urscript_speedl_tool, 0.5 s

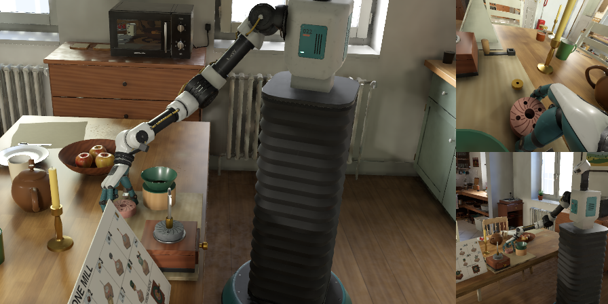R -303 869 1453, 30 92 -26, -66 0 -75, 88, tips 15 -5 125, 24 97 125, 6 99 125, -10 40 66, -21 39 60. Base. Camera 902, 2 41 91, 100 -4 0

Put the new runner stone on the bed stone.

speedl(in_tool([0.000, 0.000, 0.000, 0.00, 0.00, 0.00]), a=5)
rq_move(57)
set_thumb([0.000, 0.014, 0.000])
set_index([0.000, -0.010, 0.000])
set_middle([0.001, -0.017, -0.001])
set_ring([0.000, 0.000, 0.000])
set_little([0.000, 0.000, 0.000])
set_base([0.000, 0.000, 0.000])
